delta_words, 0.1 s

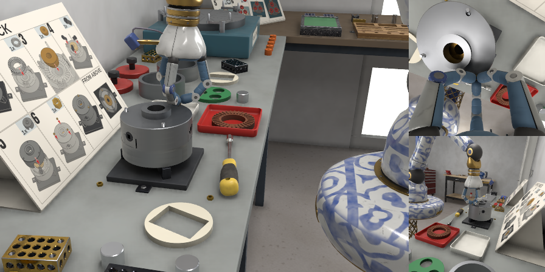R -48 311 813, -7 100 -6, 31 8 95, 5, tips 0 -11 132, 9 4 132, -9 4 132. Base. Camera 426, 0 42 91, 100 0 0

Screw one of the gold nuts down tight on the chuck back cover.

R left 1 down 1 away 1 tipnear 2 cw 27 tipright 2 close 5t500506496i493497495m505497498 B500500500
